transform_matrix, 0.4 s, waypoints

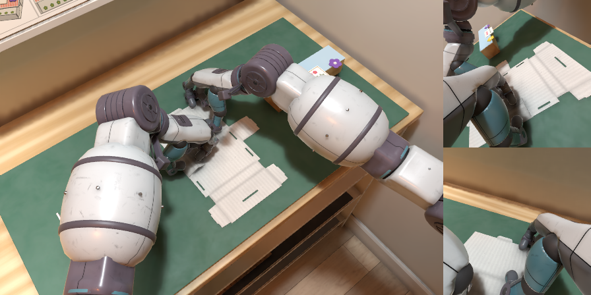R 810 -112 810, 4 35 -94, 100 -3 3, 34, tips 30 18 133, 25 89 135, 9 54 93. L 708 -11 820, 0 13 -99, -1 99 13, 14, tips 24 -34 132, 26 -83 134, 9 -55 85. Base. Camera 301 190 1579, 44 -31 -84, -61 -79 -2
right matrix: 0.018 0.999 0.041 0.810 0.938 -0.031 0.345 -0.112 0.346 0.033 -0.938 0.810; gripper: 0.034; thumb: 0.030 0.018 0.133; index: 0.025 0.089 0.135; middle: 0.009 0.054 0.093
left matrix: -1.000 -0.007 0.002 0.708 -0.006 0.991 0.130 -0.011 -0.003 0.130 -0.991 0.820; gripper: 0.014; thumb: 0.024 -0.034 0.132; index: 0.026 -0.083 0.134; middle: 0.009 -0.055 0.085
base: 0.000 0.000 0.000

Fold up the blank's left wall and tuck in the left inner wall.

right matrix: 0.021 0.999 0.038 0.808 0.939 -0.033 0.341 -0.112 0.342 0.028 -0.939 0.798; gripper: 0.038; thumb: 0.029 0.014 0.133; index: 0.024 0.091 0.137
left matrix: -1.000 -0.005 -0.001 0.709 -0.005 0.990 0.139 -0.001 0.000 0.139 -0.990 0.815; gripper: 0.012; thumb: 0.024 -0.035 0.132; index: 0.026 -0.080 0.134
